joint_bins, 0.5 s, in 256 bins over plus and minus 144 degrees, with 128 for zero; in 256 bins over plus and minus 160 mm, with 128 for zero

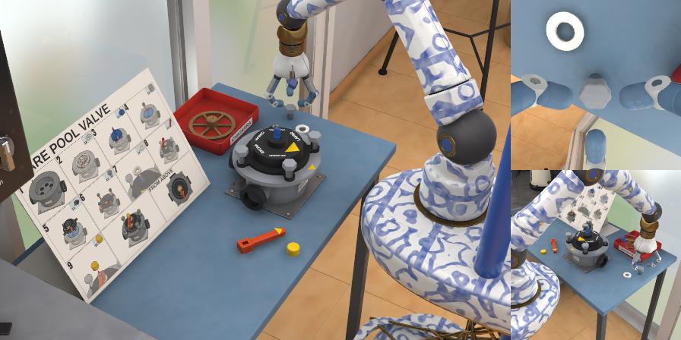R joints 27 40 8 91 -7 50 -16, 536 -188 50, -1 0 -100, 100 0 -1, 41, tips 0 -28 133, 25 14 133, -25 14 133. Torso joints 491. Base. Camera -188 1262 1195, 38 -66 -64, -87 -49 0

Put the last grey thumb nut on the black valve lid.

128 130 128 128 128 126 128 50 128 133 128 122 125 128 132 125 128 128 128 128 128
